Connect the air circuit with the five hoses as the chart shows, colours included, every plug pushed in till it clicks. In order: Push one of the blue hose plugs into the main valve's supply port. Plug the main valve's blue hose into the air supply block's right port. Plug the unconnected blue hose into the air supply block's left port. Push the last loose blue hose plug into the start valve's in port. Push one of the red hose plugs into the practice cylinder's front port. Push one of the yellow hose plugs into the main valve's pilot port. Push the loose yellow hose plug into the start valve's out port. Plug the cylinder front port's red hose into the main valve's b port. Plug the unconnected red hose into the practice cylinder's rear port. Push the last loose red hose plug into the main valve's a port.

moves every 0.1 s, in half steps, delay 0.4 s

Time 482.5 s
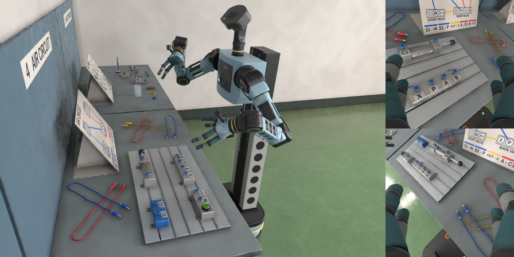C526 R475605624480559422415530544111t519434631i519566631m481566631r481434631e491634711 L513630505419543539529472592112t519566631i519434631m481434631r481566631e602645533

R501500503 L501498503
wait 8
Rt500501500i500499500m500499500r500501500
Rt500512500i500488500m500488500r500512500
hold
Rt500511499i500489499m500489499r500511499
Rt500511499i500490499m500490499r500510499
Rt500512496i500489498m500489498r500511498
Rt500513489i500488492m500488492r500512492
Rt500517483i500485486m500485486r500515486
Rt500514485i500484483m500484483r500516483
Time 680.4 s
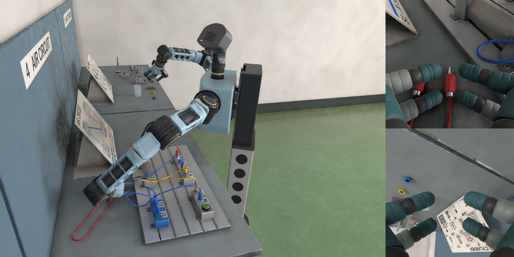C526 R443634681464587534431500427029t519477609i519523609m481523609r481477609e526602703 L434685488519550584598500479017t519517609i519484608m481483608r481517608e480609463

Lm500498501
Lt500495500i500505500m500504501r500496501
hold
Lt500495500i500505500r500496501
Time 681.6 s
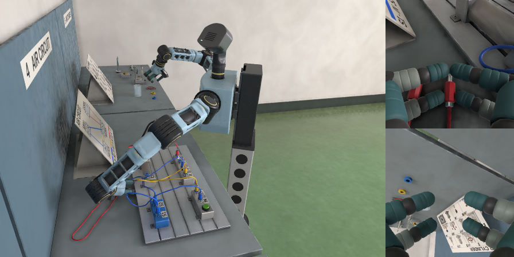C526 R443634681464587534431500427029t519477609i519523609m481523609r481477609e526602703 L435686491518551584598500479000t519507609i519492609m481487608r481514608e481609463

Lm500514490r500486490
hold
hold
hold
hold
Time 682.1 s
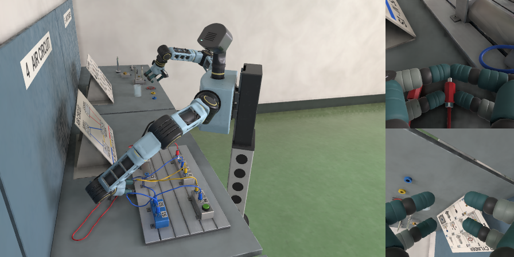C526 R443634681464587534431500427029t519477609i519523609m481523609r481477609e526602703 L435686491518551584598500479000t519506607i519495606m481488608r481512608e481609463

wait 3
L503486500497506500500
L504466501492512501500
L506440502484520506500
L508422503477524508500
L509414501473530510500
L510412500473532510500e519442501
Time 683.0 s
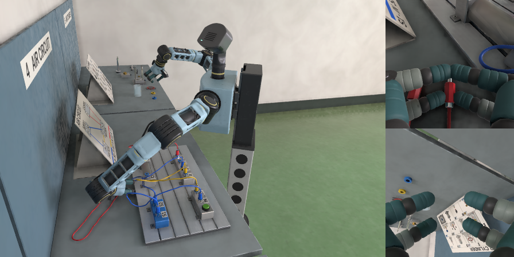C526 R443634681464587534431500427029t519477609i519523609m481523609r481477609e526602703 L435686491519551584598500478000t519505607i519495606m481488608r481512607e481609462

L510418497472532512500
L510424497472532512500
L509432494474532513500
L509438494475534514500
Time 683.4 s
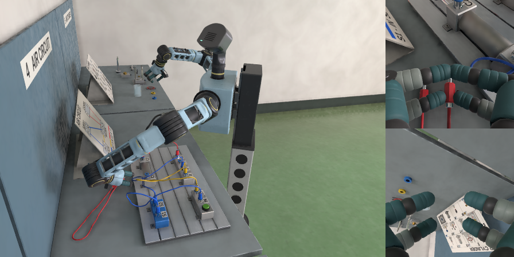C526 R444634681464587534431500427029t519477609i519523609m481523609r481477609e526602703 L436673491528563573593501464000t519505607i519495606m481489607r481511607e487599461

L509444494476534517500
L509450494476532517500
L509456494477530518500
L507464493480528518500
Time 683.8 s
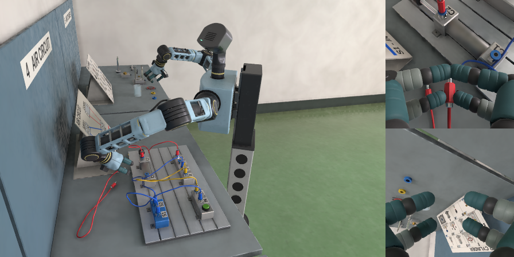C526 R443634681464587534431500427029t519477609i519523609m481523609r481477609e526602703 L437661490534576556585500447000t519505607i519495606m481489607r481511607e489588463

L505476496486520512500
L504488498
hold
hold
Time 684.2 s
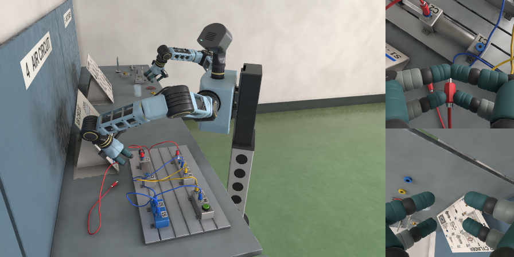C526 R443634681464587534431500427029t519477609i519523609m481523609r481477609e526602703 L438654489535585540575500434000t519505607i519495606m481489607r481511607e491581465

hold
hold
L503500500
hold
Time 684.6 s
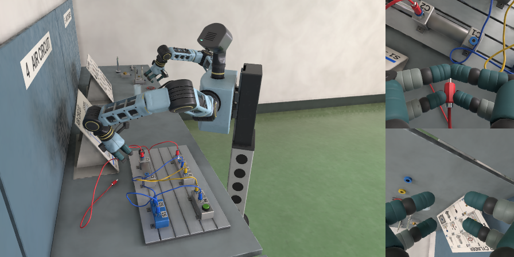C526 R443634681464587534431500427029t519477609i519523609m481523609r481477609e526602703 L438651488533589532569500427000t519505607i519495606m481489607r481511607e493578466

hold
hold
B500497503
B502486514
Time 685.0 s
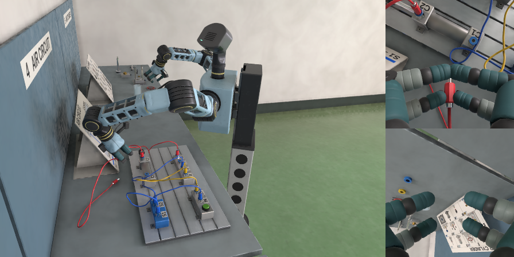C526 R443634681464587534431500427029t519477609i519523609m481523609r481477609e526602703 L438652488533589532569500428000t519505607i519495606m481489607r481511607e493578466

B505471529
B507456544
L503494512 B509447552
B510444555
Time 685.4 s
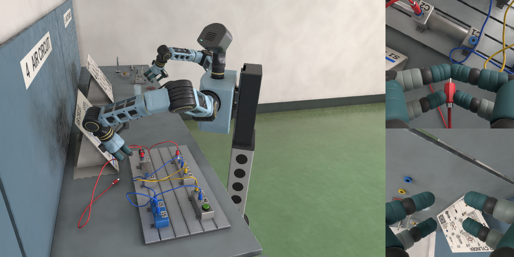C526 R443634681464587534432500427029t519477609i519523609m481523609r481477609e525602705 L439652487533589532569500428000t519505607i519495606m481489607r481511607e494578468

B509448552
B507457543
B505472529
B502488512
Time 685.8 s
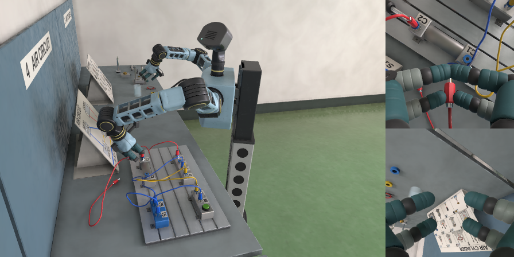C526 R433634685460587530440500420029t519477609i519523609m481523609r481477609e513602717 L450652492530589535577500436000t519505607i519495606m481489607r481511607e506578478

hold
hold
hold
hold
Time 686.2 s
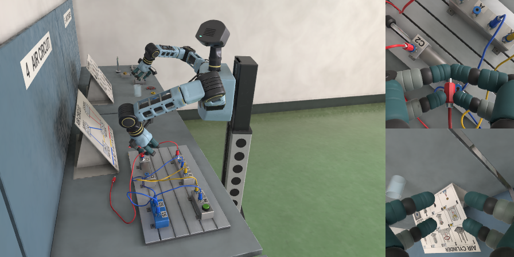C526 R420634690457587524450499413029t519477609i519523609m481523609r481477609e496602730 L461651500525589538584500446000t519505607i519495606m481489607r481511607e519578492

hold
hold
hold
L504498499498502501500
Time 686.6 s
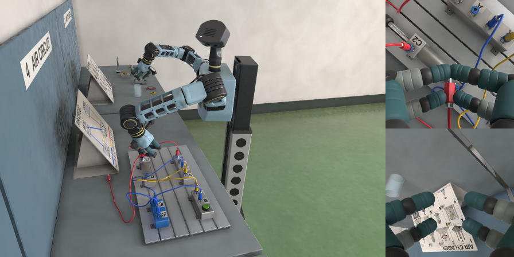C526 R420634688457587524451500413029t519477609i519523609m481523609r481477609e495602730 L461652499525589539584500446000t519505607i519495606m481489607r481511607e519578492

L505490496492510507500
L506482495484520512500
L508478493478530517500
L509478492476534521500
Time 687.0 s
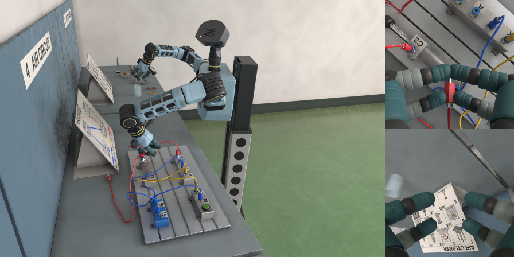C526 R420634689457587524451500413029t519477609i519523609m481523609r481477609e495602730 L461652500525589539584500446000t519505607i519495606m481489607r481511607e519578492

L509482489476536524500
L508488488474536525500
L508494488477536525500
L507498486478536527500
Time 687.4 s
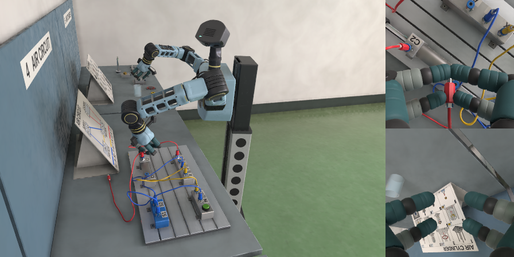C526 R420634689457587524451500413029t519477609i519523609m481523609r481477609e495602730 L462649498523593528577500436000t519505607i519495606m481489607r481511607e523574494

L507502486480536528500
L507504486481536530500
L505508488482536529500
L505514488484536530500
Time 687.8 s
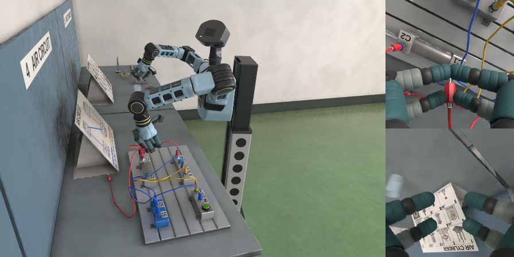C526 R420634689457587524451500413029t519477609i519523609m481523609r481477609e495602730 L463648496514598512564500423000t519505607i519495606m481489607r481511607e528571496

L504518489487534530500
L504520489488536532500
L502524490489536533500
L501526489491536535500
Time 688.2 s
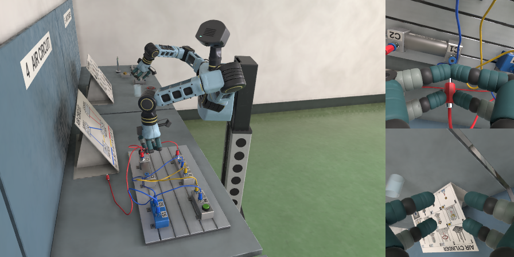C526 R420634689457587524451500413029t519477609i519523609m481523609r481477609e495602730 L463649493496600499544500410000t519505607i519495606m481489607r481511607e539571497

L502528490493534535500
L501530492495536534500
L499532493498536534500
L498534494498534534500
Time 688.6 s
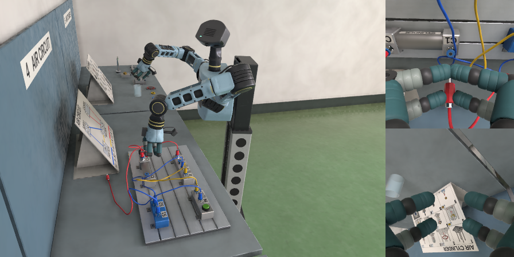C526 R420634689457587524451500413029t519477609i519523609m481523609r481477609e495602730 L463653491477597495524500403000t519505607i519495606m481489607r481511607e548573498

L499532496499530530500
L500528497501524526500
L502516499500516516500
L502508499
